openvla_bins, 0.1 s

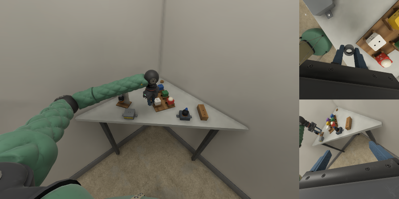R 612 196 405, -42 -13 90, 88 19 44, 110. L 11 22 788, 0 73 68, 68 -50 54, 29. Base. Camera 1528, 0 -73 -68

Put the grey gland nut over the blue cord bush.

128 128 128 128 128 128 255 149 126 123 127 124 125 49 128 128 128
